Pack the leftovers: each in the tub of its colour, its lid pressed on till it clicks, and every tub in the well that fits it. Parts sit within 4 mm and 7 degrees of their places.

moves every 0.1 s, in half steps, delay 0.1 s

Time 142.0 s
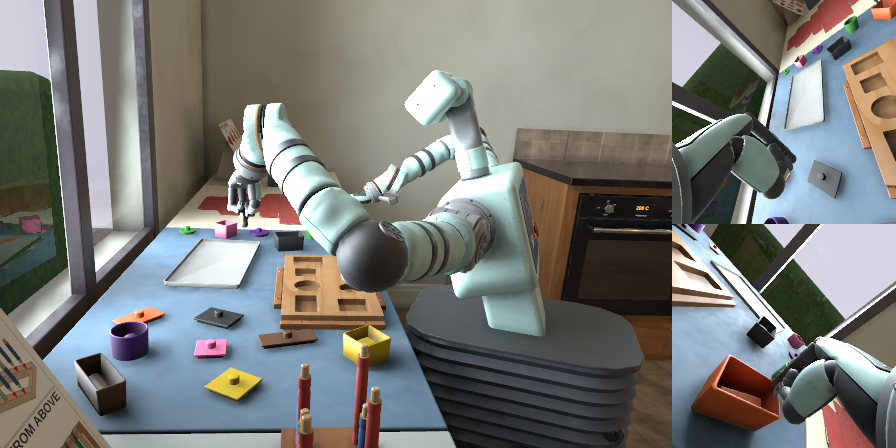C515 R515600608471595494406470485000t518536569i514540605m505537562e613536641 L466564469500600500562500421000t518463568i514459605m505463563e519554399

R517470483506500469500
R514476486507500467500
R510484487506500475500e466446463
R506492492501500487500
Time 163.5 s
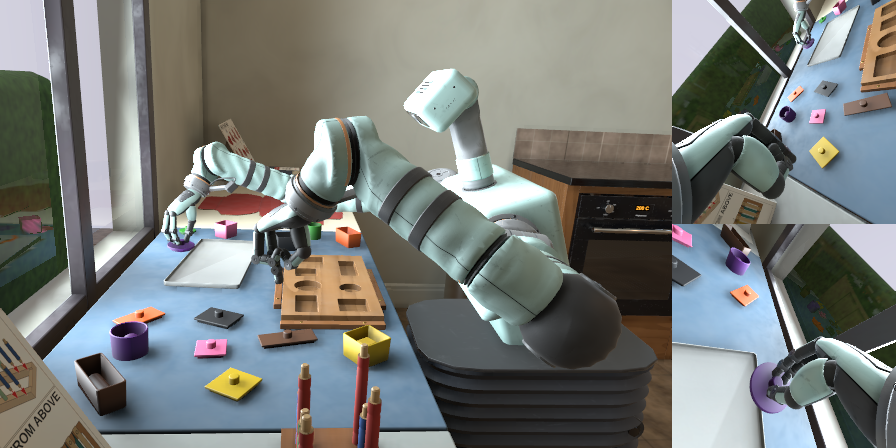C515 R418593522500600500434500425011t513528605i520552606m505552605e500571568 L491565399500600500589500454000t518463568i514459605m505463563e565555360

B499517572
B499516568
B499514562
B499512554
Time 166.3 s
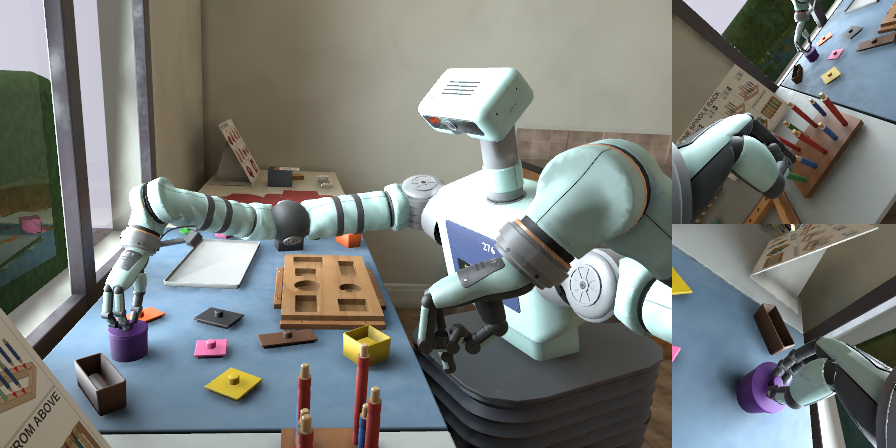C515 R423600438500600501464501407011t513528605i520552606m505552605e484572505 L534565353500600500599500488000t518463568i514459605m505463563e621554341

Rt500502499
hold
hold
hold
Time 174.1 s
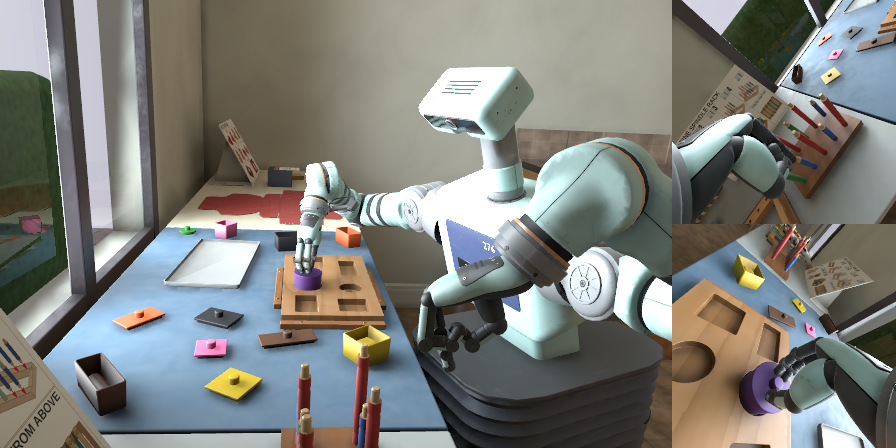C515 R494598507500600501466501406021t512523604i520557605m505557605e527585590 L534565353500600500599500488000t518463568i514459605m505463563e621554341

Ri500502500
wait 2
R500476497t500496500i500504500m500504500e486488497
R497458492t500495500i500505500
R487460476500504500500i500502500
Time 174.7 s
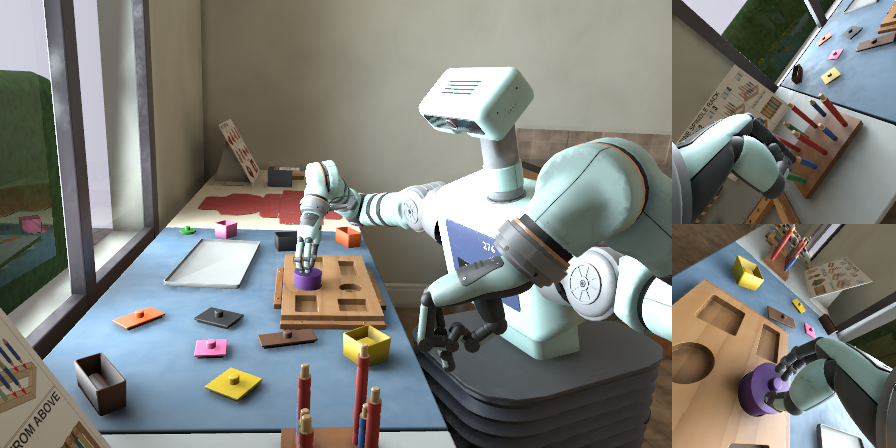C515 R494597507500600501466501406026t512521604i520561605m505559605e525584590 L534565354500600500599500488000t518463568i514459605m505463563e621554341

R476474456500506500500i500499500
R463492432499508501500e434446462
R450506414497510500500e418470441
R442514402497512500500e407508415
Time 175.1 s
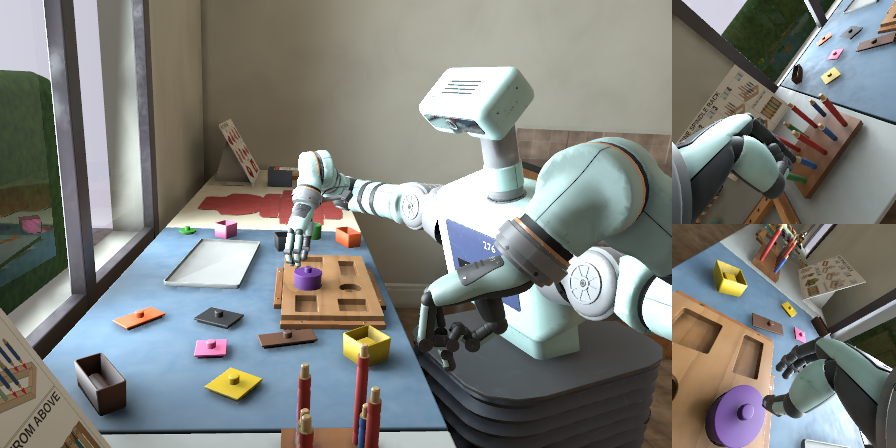C515 R489591497500600501462501408033t512517604i520562605m505562605e514571585 L534565354500600500599500488000t518463568i514459605m505463563e621554341

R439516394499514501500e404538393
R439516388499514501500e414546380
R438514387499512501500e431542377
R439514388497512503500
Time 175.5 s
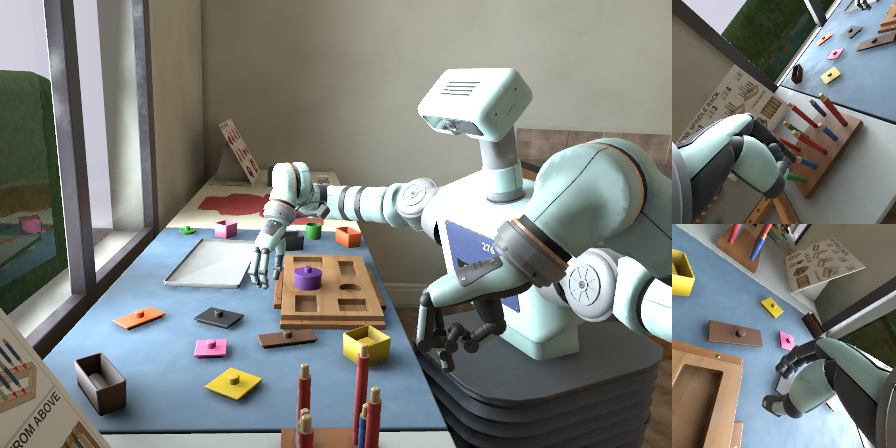C515 R475595474501600501453502412032t512517604i520562605m505562605e495576563 L534565353500600500599500488000t518463568i514459605m505463563e621554341

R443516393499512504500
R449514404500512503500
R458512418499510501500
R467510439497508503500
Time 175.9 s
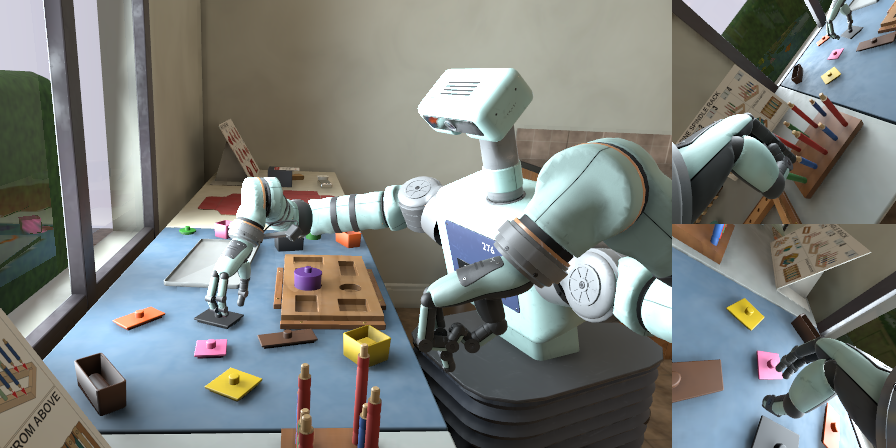C515 R461599451501600501445502417032t512517604i520562605m505562605e485580538 L534565353500600500599500488000t518463568i514459605m505463563e621554341

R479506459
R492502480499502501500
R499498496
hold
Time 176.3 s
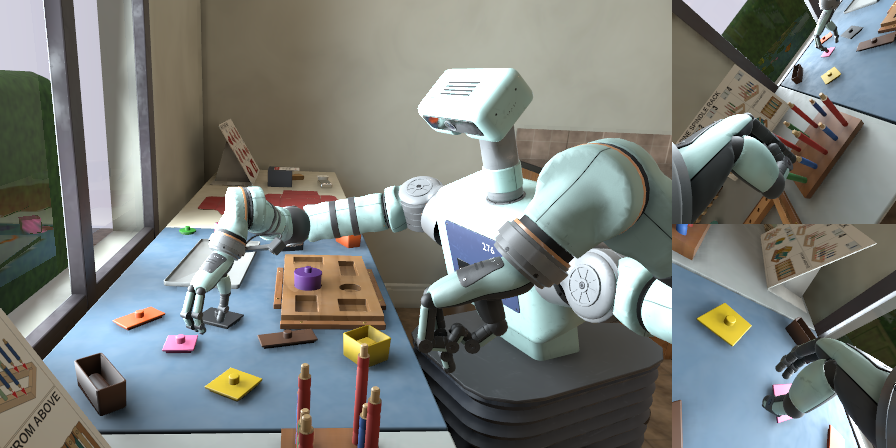C515 R456601441501600501442501419032t512517604i520562605m505562605e484581528 L534565353500600500599500488000t518463568i514459605m505463563e621554341

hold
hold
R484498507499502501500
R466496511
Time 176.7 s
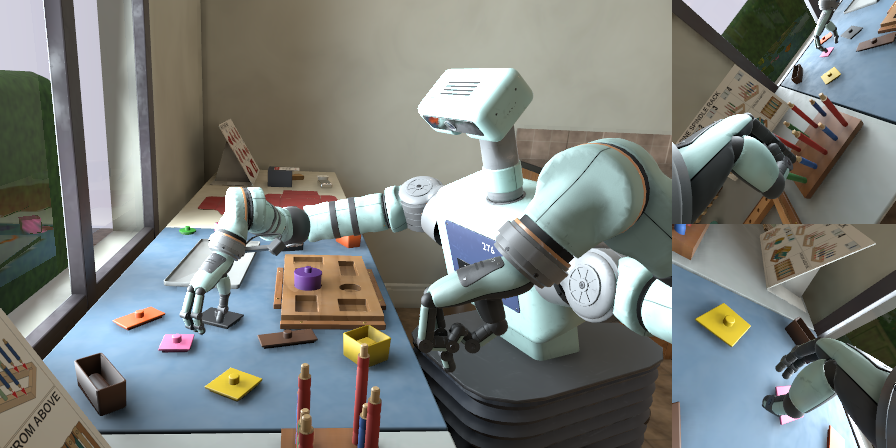C515 R456601441500600501442501419032t512517604i520562605m505562605e484581528 L534565353500600500599500488000t518463568i514459605m505463563e621554341

R452496514499502501500
R445496516499504501500
R453498516
R466498511500504500500
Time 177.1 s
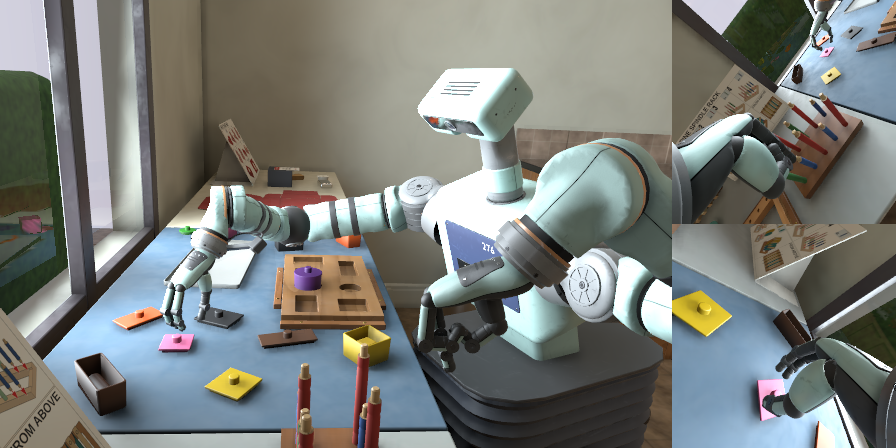C515 R446601443500600500440500420032t512517604i520562605m505562605e484581528 L534565353500600500599500488000t518463568i514459605m505463563e621554341

R482496507
R496496504
hold
hold
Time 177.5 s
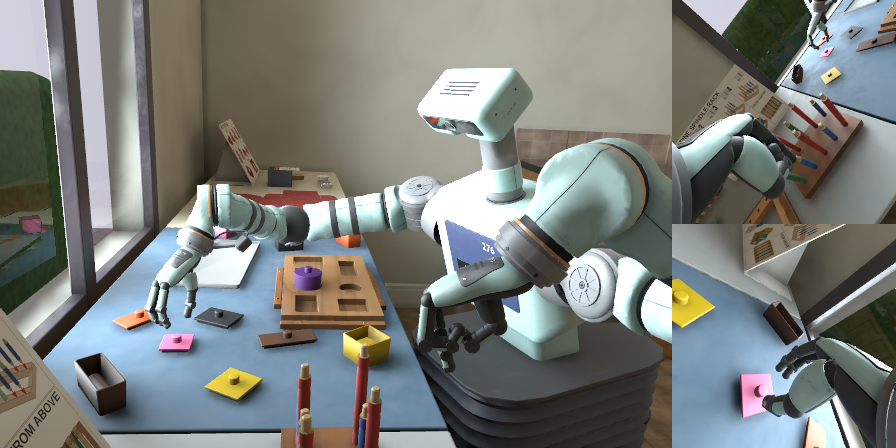C515 R441601445500600500438500421032t512517604i520562605m505562605e484580527 L534565353500600500599500488000t518463568i514459605m505463563e621554341

R500510503t500504500i500496500m500496500
R499522504501500501500t501507499i500497500m500497499
R500526503t500502500i500499500m500498500
R501522501t500504500i500498500m500498500
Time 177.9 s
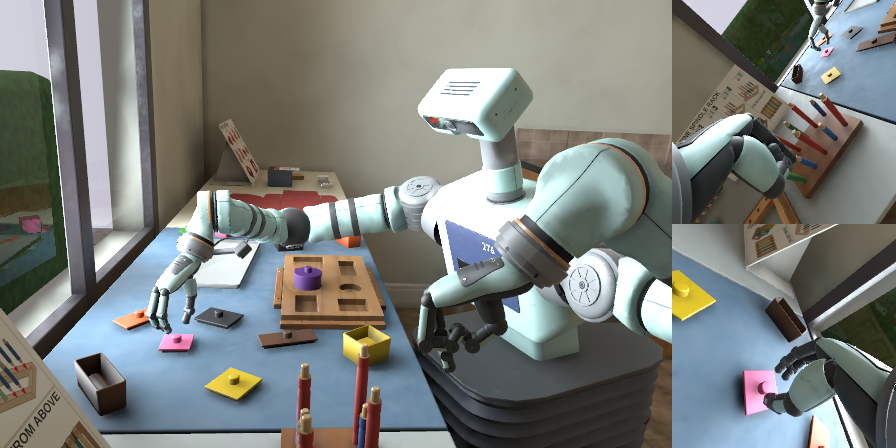C515 R440604445500600501438500421026t513521604i520559605m505559605e484582527 L534565353500600500599500488000t518463568i514459605m505463563e621554341

R501520501t501511498i499494499m500494499
R503518503t500501500i500499500m500499500
R503510503t500497500
Rt499494501i501502501
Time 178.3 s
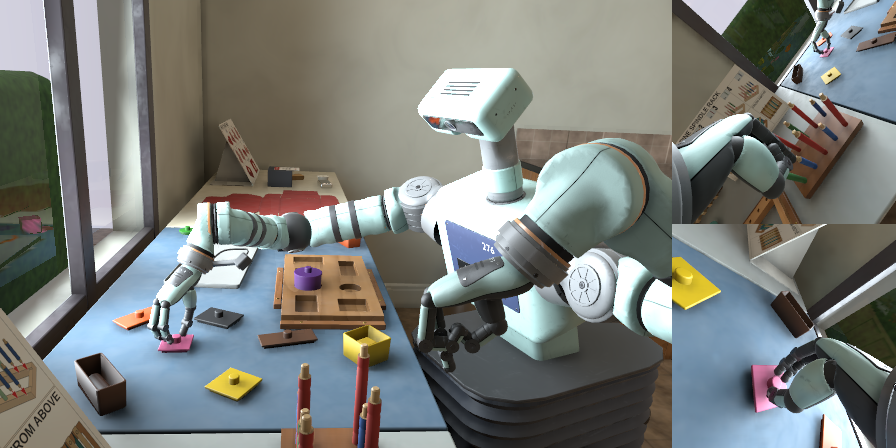C515 R441609445500600501438500421018t513526603i519556605m505556604e485585528 L534565353500600500599500488000t518463568i514459605m505463563e621554341

hold
Rt500501500i500498500m500498500
Rt500504501i500495500m500496501
R500498503i500494500
Rt500504500m500495500
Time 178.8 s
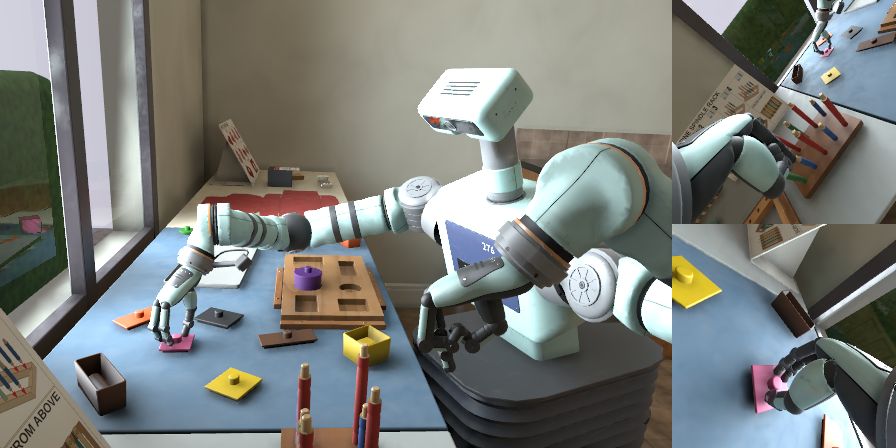C515 R441609445499600500438500421019t513523605i520555605m505555605e485585528 L534565353500600500599500488000t518463568i514459605m505463563e621554341

Rt500506498i500497499
Rt501516495i499492498m500492497
Rt502520493i498490497m499491496
Rt502515495i498492497m499494497
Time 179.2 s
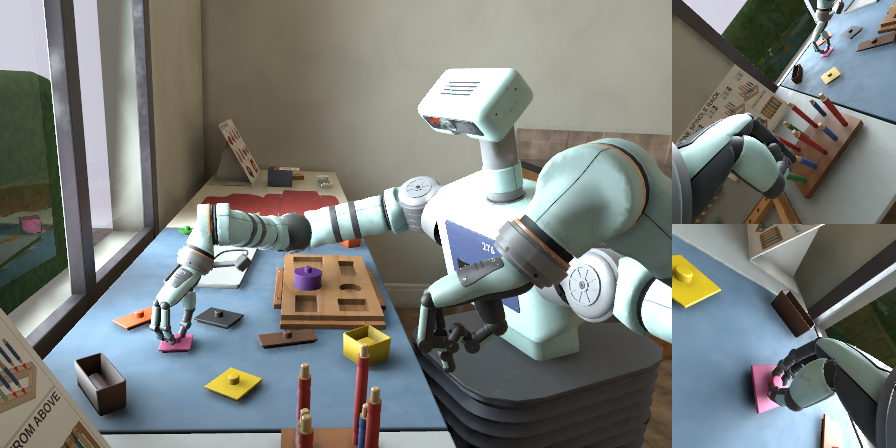C515 R440609445500600500438500421009t512529604i520551605m505549604e485585528 L534565353500600500599500488000t518463568i514459605m505463563e621554341

Rt502511496i499493497m500496498
Rt502508498i499494498m500498499
Rt501505499i499496499m500499500
R503494503t501503499i499497499m500500501
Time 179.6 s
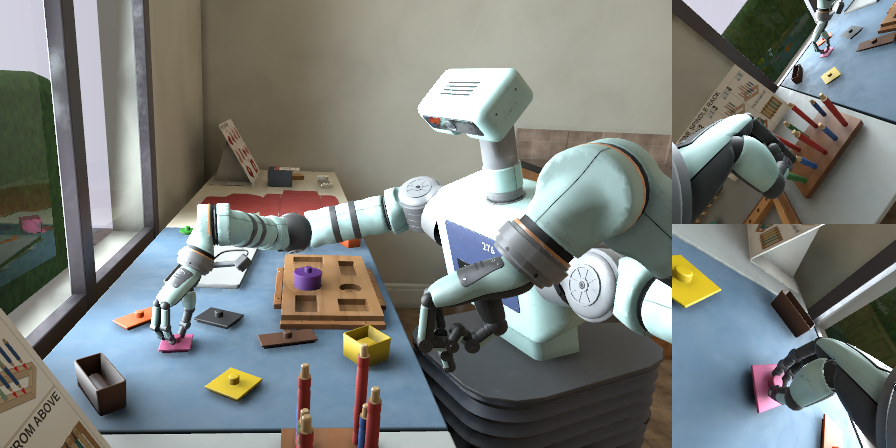C515 R440609445500600500438500421008t512529604i520551605m505549604e485585528 L534565353500600500599500488000t518463568i514459605m505463563e621554341

R501480507t501503499m500501500
R500466517t501502500
R499468541499504501500t501501500i500498500
R497480565499508501500
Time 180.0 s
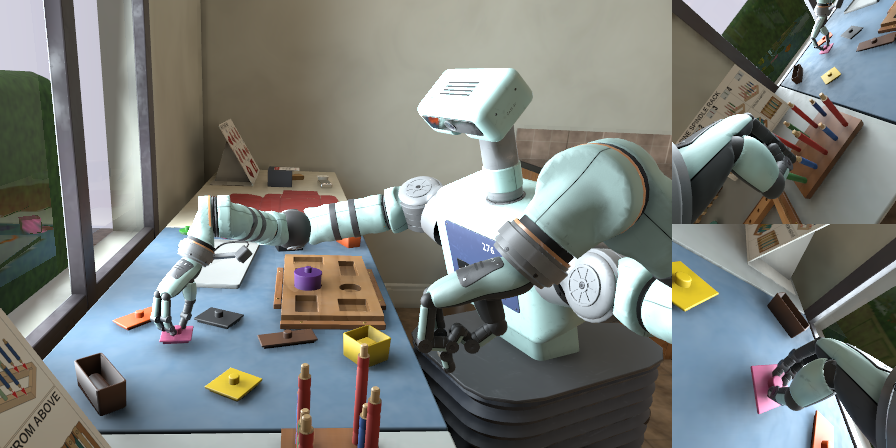C515 R440605447499600500438500422010t512528604i520551605m505550604e484583529 L534565353500600500599500488000t518463568i514459605m505463563e621554341

R493488592500510500500e513502566
R492488610500512497500t501501499
R493488623501514499500
R493488629500516500500t500501500
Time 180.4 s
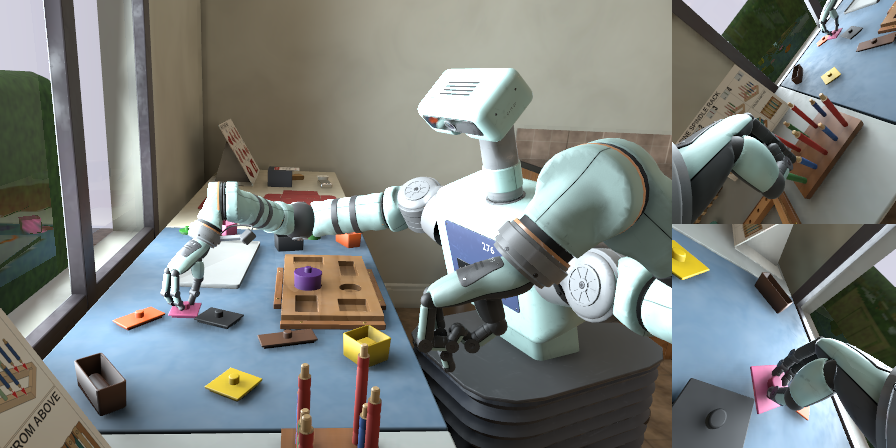C515 R439603468499600500432499427011t513528604i520552606m505550604e487582545 L534565353500600500599500488000t518463568i514459605m505463563e621555341

R492488630500516500500
R490488632501514499500
R490490632501514499500m500500501
R492490630500516500500e554474571
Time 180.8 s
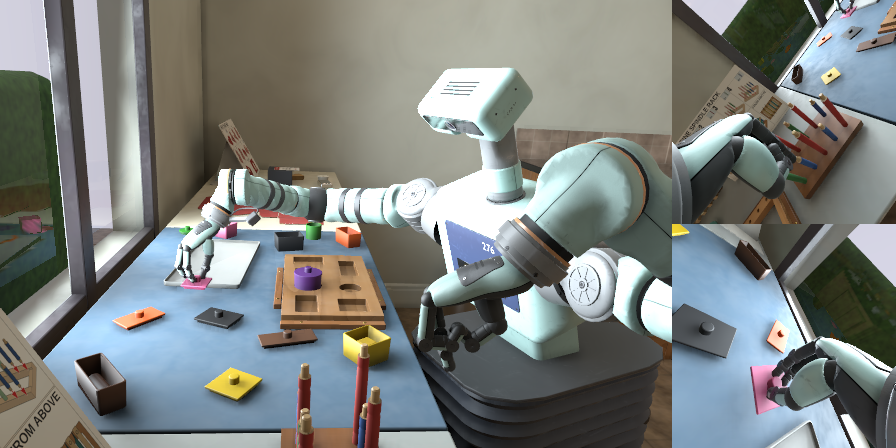C515 R437601497499600500424499435011t512527605i520551606m505550604e497577566 L534565353500600500599500488000t518463568i514459605m505463563e621555341

R492488630500516500500e554472562
R493488632501514499500t501502500e555468555
R493488632501514499500i500497499
R492488630500516500500t501503499
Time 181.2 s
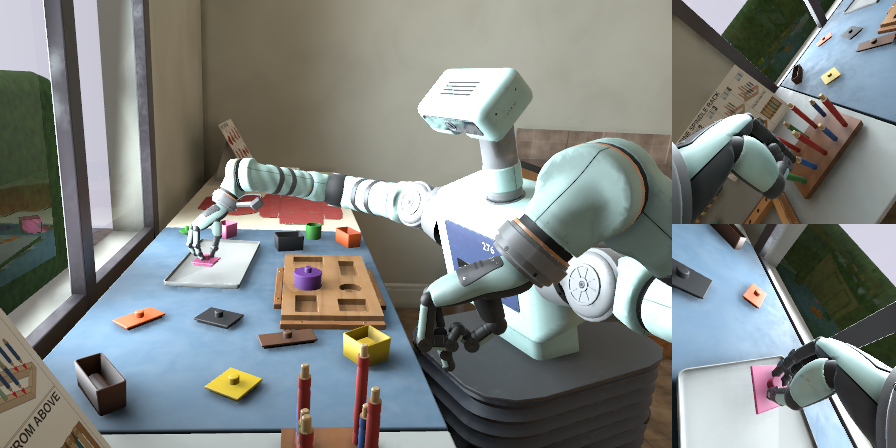C515 R434599526499600500417499444011t512527605i520551606m505550605e510570582 L534564353500600500599500488000t518463568i514459605m505463563e621554341

R493490629501516501500
R493490632503516500500e534498523
R493488632501516499500e523512514
R493490632501516499500
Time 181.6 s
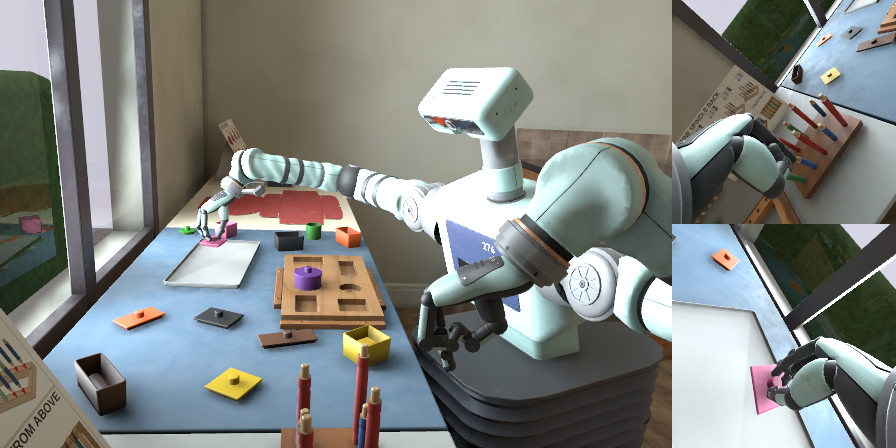C515 R432597554499600500411499454010t513527604i521551605m505550605e520565589 L534565354500600500599500488000t518463568i514459605m505463563e621554341

R493490632503516500500
R494492630503516500500
R493492629501516499500
R493492626500514500500
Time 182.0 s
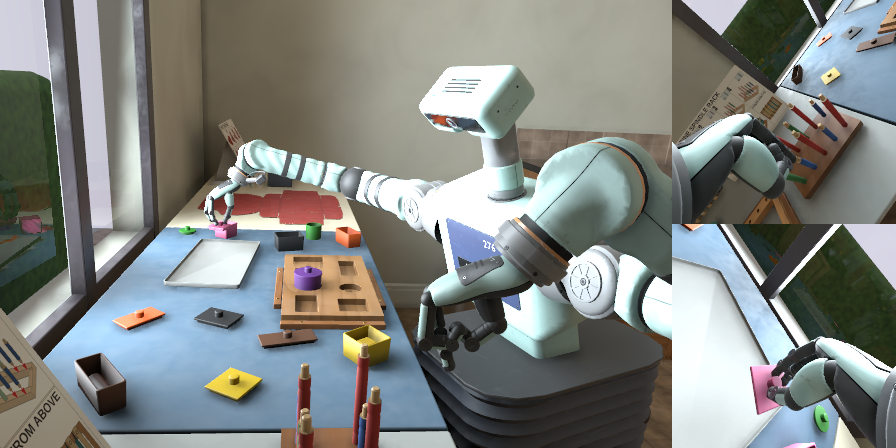C515 R430595583499600500406500465010t513528604i521551605m505550605e523567591 L534565354500600500599500488000t518463568i514459605m505463563e621554341

R496492612501514501500
R496492595503512500500
R497494571503510500500
R500496548
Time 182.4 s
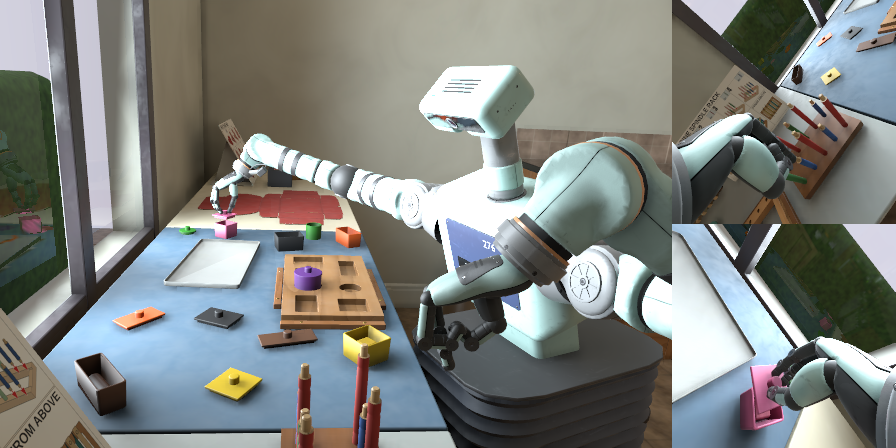C515 R428593606499600499404499473010t513528604i521551605m505550605e516565587 L534564354500600500599500488000t518463568i514459605m505463563e621554341

R501498524501504499500
R503498506501502499500
hold
hold
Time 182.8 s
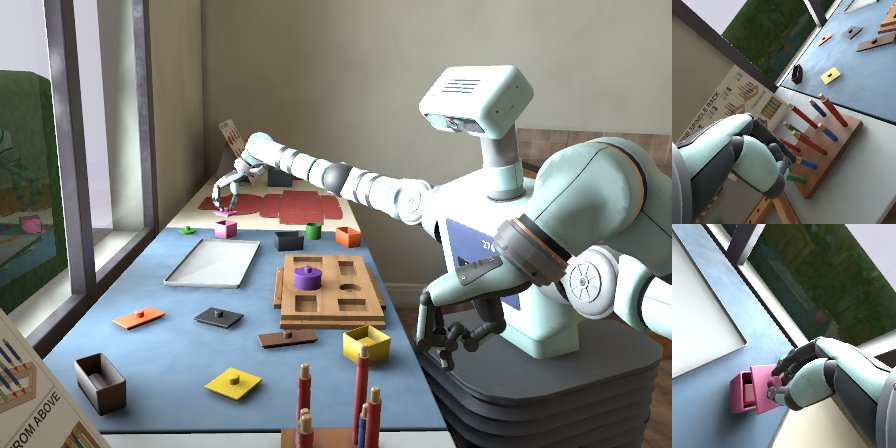C515 R428593611499600500403500475010t513528604i521551605m505550605e512563583 L534564354500600500599500488000t518463568i514459605m505463563e621554341

hold
hold
R504496496
R504496496
hold
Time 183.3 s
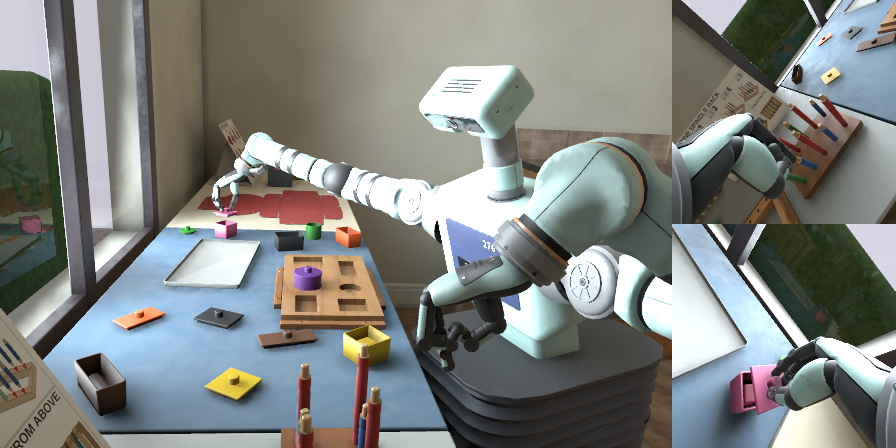C515 R428593611500600501403500475010t513528604i521551605m505550605e512563584 L534565354500600500599500488000t518463568i514459605m505463563e621554341

hold
R503506497503508489500
R501514496506516477500
R500514497506512480500
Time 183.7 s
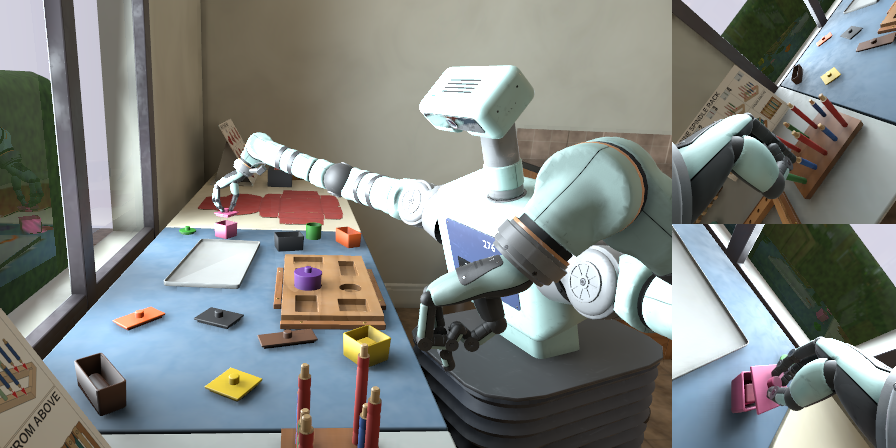C515 R428594611503600501403503478010t513528604i521551605m505550605e511563583 L534564354500600500599500488000t518463568i514459605m505463563e621554341

R500514497503504486500
R503512497
R503508497501500499500
R494506500
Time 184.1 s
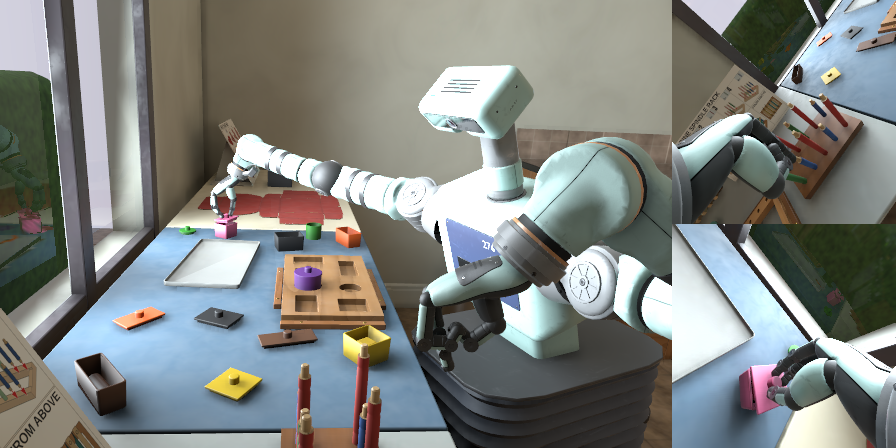C515 R428598610515599503403515483010t513528604i521551605m505550605e505561577 L534565354500600500599500488000t518463568i514459605m505463563e621554341

R489502497
R493500496499502507500e508518508
R503500497497500514500e551548554
R510502499497498517500
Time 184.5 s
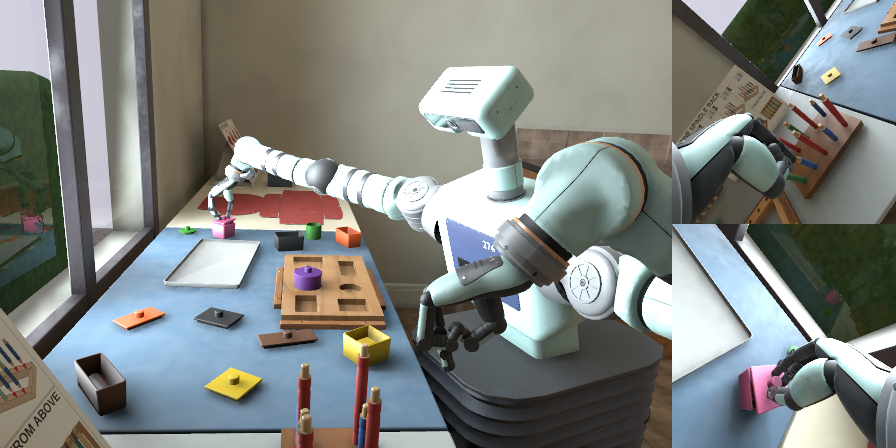C515 R426599610512599503402513484010t513527604i521551605m505550605e502561575 L534565353500600500599500488000t518463568i514459605m505463563e621554341

R513504501494500517500
R511502500494500514500
R510502499e518518513
R507502499e507516501
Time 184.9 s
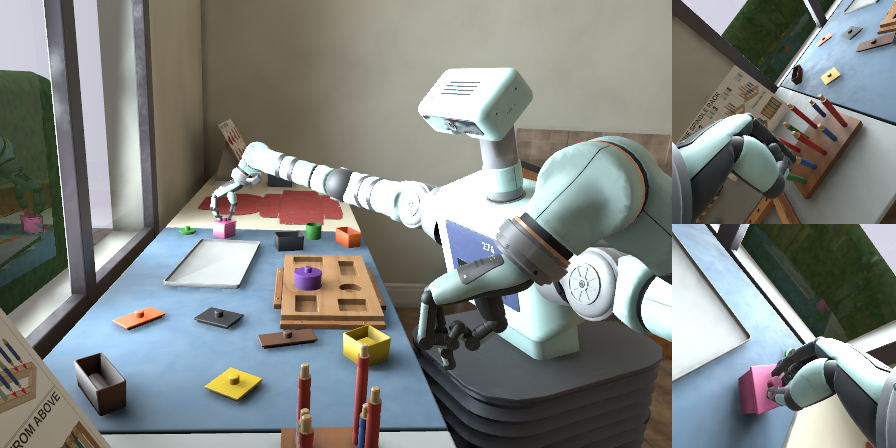C515 R427600610501600500401501483010t513527604i521550605m505550605e514567585 L534564354500600500599500488000t518463568i514459605m505463563e621554341

hold
hold
hold
R503506500t502503500m500499500
R503510500
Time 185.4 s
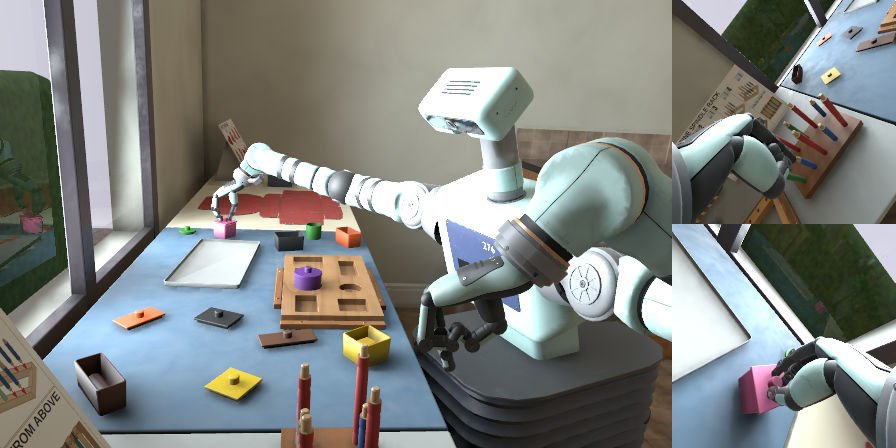C515 R427600610500600500401500483010t513528604i521551605m505550605e515568585 L534565353500600500599500488000t518463568i514459605m505463563e621554341

R503514500
R503518500t502503499m500499499
R503522500
R501522501t501503499
